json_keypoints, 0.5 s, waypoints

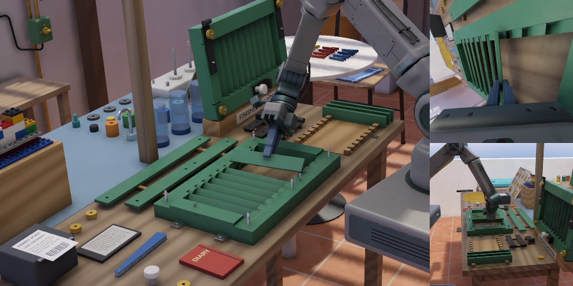R 515 48 843, -19 68 -71, 12 -70 -70, 7. Base. Camera -575 1304 1608, 66 -64 -40, -72 -69 -6
{"arm": {"points": [537.6, -33.2, 928.0, 513.1, 57.7, 852.5, 516.3, 39.0, 833.6]}, "base": [0.0, 0.0, 0.000]}

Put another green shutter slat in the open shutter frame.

{"arm": {"points": [525.1, -13.4, 906.2, 507.4, 76.6, 828.2, 509.8, 62.6, 814.1]}}
